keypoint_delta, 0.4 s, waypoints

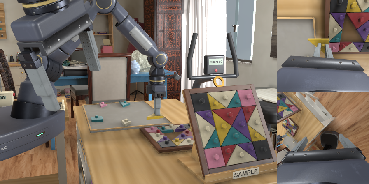R -104 72 464, 19 92 34, -41 39 -82, 110. L 77 316 1196, 0 100 0, 17 0 -99, 14. Base. Camera 1197, 0 19 98, 100 1 0

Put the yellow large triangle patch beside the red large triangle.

R500500500500500500500500500 L545502444485499505516499494 B500500500
